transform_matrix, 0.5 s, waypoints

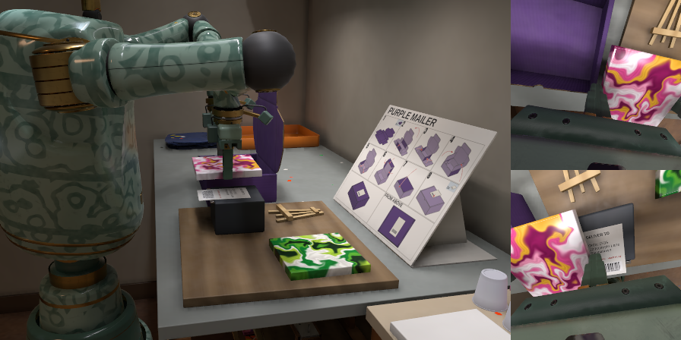R 349 -21 956, -1 6 -100, 0 -100 -6, 0. L 353 150 958, 2 -8 -100, -1 -100 8, 0. Base. Camera 231 -1026 1237, 17 95 -26, 98 -18 1
right matrix: 1.000 0.000 -0.006 0.349 0.000 -0.998 0.060 -0.021 -0.006 -0.060 -0.998 0.956; gripper: 0.000
left matrix: 1.000 -0.007 0.019 0.353 -0.005 -0.997 -0.077 0.150 0.019 0.077 -0.997 0.958; gripper: 0.000
base: 0.000 0.000 0.000

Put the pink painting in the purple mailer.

right matrix: 1.000 0.018 0.006 0.363 0.017 -0.996 0.084 0.101 0.007 -0.084 -0.996 0.957
left matrix: 1.000 0.015 0.011 0.362 0.016 -0.996 -0.084 0.264 0.009 0.085 -0.996 0.958
